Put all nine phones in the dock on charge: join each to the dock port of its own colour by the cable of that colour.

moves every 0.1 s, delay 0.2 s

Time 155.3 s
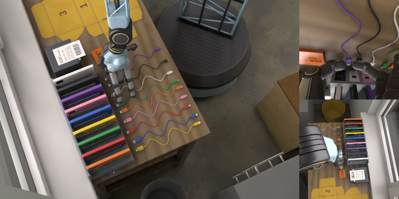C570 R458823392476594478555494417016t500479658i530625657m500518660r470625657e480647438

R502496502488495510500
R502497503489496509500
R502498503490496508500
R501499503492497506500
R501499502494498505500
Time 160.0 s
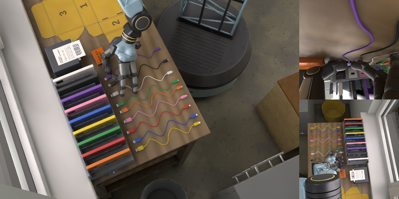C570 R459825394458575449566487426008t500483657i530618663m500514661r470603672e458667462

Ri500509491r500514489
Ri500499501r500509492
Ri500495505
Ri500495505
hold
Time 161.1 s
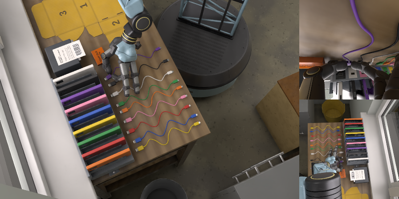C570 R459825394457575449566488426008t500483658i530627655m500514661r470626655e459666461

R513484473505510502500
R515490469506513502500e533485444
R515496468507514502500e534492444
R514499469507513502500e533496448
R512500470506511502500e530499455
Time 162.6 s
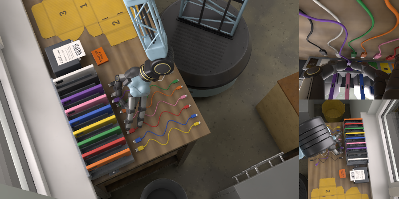C570 R469819365442578476540502409008t500483658i530627655m500514660r470626655e484660421

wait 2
R499498498
R499497497499499500500
R499497497
hold
R499500499
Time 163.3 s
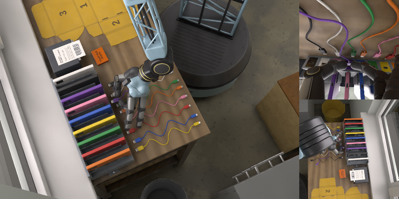C570 R469818365442578476541502409008t500483658i530627655m500514660r470626655e484659422

hold
hold
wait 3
R499500500
R498501500
R497501499
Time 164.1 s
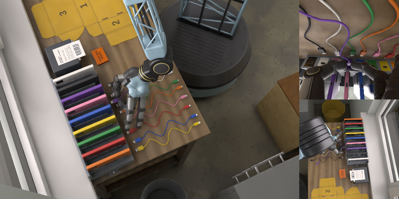C570 R469818364442578475541501409008t500483658i530627655m500514660r470626655e484659422

R498501499
R498501499
R498501499
R497500499
R497500499
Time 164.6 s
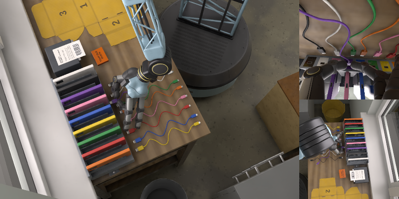C570 R467819364442578475541502409008t500483658i530627655m500514660r470626655e484659422

R496500498
R496500498
R500500500
hold
hold
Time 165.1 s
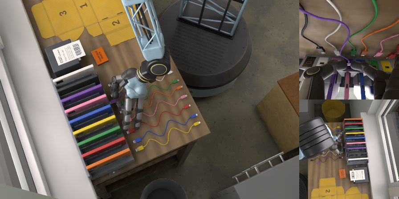C570 R467819364442578475541502409008t500483658i530627655m500514660r470626655e484659422

hold
hold
hold
R499499499500499499500
R498499499499498499500
R496499499499497499500
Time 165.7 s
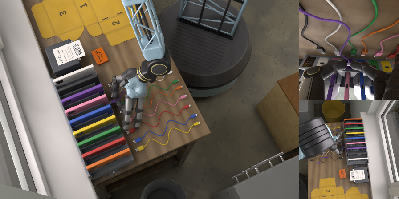C570 R467819364442578475541501409008t500483658i530627655m500514660r470626655e484659422

R496500498499497500500
R496500498
hold
hold
R496500497
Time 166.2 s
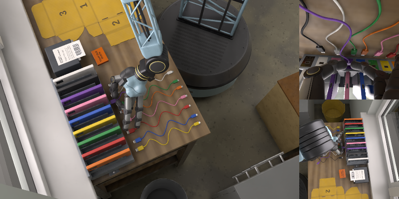C570 R466819364444578472545500410008t500483658i530627655m500514660r470626655e482659424

R494500497
R492500496
R491500496
hold
R495500498
hold
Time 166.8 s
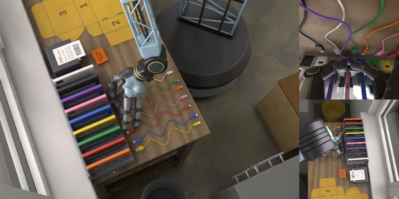C570 R465819363444578472545500411008t500483658i530627655m500514660r470626655e482659424

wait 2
R498500499t500510494m500484490
R499500500t500499500m500499500
Rm500501500
Rt500499500
R502500501499500500500t500498500m500502500
R506500503499499499500m500502500
R510502505498497499500t500496500m500504500
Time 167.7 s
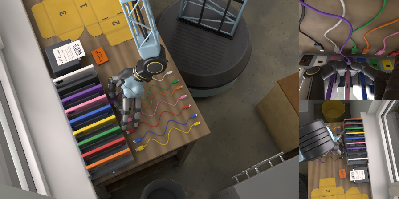C570 R464819363444578472545500411009t500482658i530627655m500514660r470626655e482659424

R512504506498497499500t500497500i500499501r500499501
R510505505498497500500t500499500
R507504503499498500500r500499502
Ri500499501
hold
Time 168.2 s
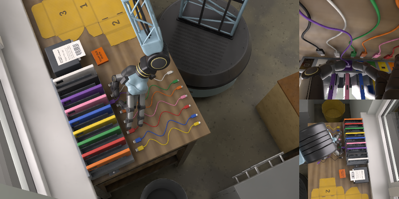C570 R468820365446577467548497412017t500479658i530626656m500518661r470626655e480660425

hold
Rt500504500m500496500
Rt500505500m500494500
Rt500505500
Rt500501499i500499501m500497498
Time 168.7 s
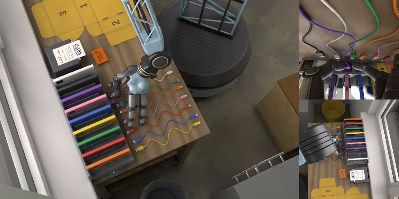C570 R469820365446577467549497413014t500480658i530625657m500517661r470625657e480661425

Rt500505497i500495504m500491495r500497503
Rt500502500i500499500m500499500r500499500
Rt500502499i500499501m500497499r500499501
Rt500500501i500503498m500504502r500502498
hold
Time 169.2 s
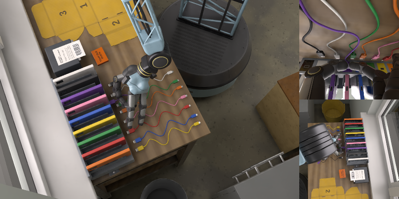C570 R469820365446577467549497413001t500485657i530622659m500510658r470623658e480661425

Rt500500501
R499500499m500501501r500502498
R497500498e496502504
R496500498t500501500e496502504
R495500498e498501502
